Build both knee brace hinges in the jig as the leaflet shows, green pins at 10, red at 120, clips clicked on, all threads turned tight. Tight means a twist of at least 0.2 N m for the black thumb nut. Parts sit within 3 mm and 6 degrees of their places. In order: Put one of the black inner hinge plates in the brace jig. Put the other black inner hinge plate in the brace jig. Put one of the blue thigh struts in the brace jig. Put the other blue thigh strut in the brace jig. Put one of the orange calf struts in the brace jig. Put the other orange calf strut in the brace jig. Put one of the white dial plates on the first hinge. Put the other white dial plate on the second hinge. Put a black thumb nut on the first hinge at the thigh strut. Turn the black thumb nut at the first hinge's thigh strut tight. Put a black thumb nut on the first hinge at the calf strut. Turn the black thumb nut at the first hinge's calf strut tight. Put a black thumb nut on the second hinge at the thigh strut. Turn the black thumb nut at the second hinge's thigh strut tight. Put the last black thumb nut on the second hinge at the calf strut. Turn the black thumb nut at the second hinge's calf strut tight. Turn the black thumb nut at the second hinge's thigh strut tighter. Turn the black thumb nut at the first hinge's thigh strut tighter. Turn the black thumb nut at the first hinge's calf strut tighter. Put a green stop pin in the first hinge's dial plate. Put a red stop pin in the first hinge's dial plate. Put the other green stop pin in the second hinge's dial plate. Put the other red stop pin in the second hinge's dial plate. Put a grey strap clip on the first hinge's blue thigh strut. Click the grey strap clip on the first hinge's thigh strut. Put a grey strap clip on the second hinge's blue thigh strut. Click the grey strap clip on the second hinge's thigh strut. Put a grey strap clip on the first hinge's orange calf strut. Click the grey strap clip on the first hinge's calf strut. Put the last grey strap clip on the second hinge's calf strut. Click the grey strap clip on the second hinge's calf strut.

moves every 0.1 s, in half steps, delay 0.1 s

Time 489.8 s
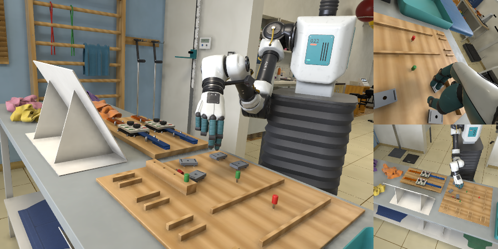C514 R527556426500600500498500400022t515528624i523565625m506565625r490540566l478539559e573538503

R565498433500470500500
R543510458500480500500
R521522482498490500500
R508520497
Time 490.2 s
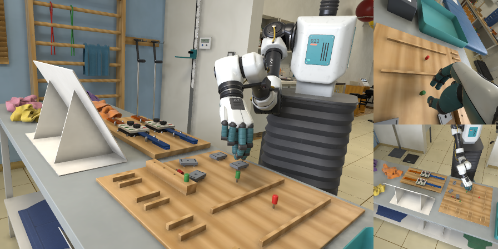C514 R538558414500600501515501401022t515528624i523565625m506565625r490540566l478539559e577534497

hold
hold
hold
R502512502
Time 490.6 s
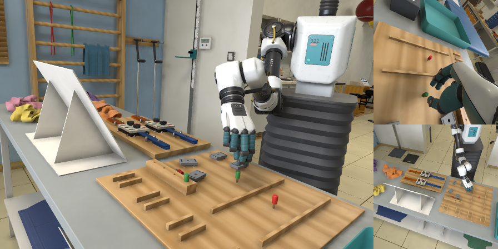C514 R538560414500600500516500401022t515528624i523565625m506565625r490540566l478539559e578534497

R503528504
R503536506
R503532504500500500500
R502526502
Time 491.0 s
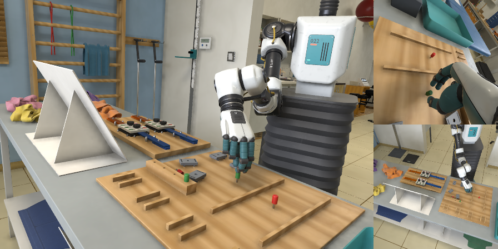C514 R538566414500600500516500401022t515528624i523565625m506565625r490540566l478539559e578536498

R502520500
R502508500
hold
hold
